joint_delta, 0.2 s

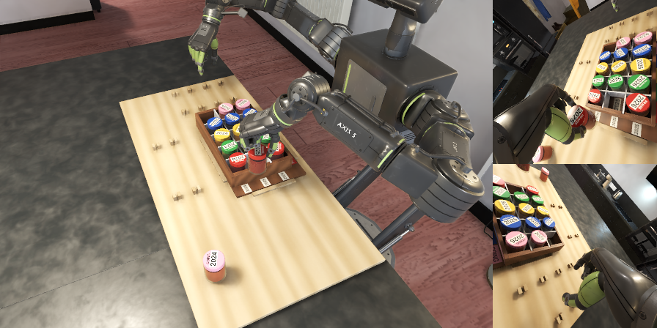R joints 136 85 -117 104 109 -72 -16, 426 -387 147, 0 0 -100, 81 58 0, 35, tips 15 12 124, 15 81 125, 6 44 74, -10 40 66, -21 39 60. L joints 109 43 -85 110 93 -68 26, 459 79 174, 1 1 -100, -72 70 0, 26, tips 15 -19 124, 15 -74 125, 7 -45 62, -10 -42 56, -22 -41 51. Torso joints 375. Base. Camera 741 654 759, -29 -65 -70, -92 40 0

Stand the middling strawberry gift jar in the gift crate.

R500500500500500500500499t500499500m500500499r500501499l500500500 L519437491522478507592485t502482497i502517497m500501501r500500500l501501501 B500500500
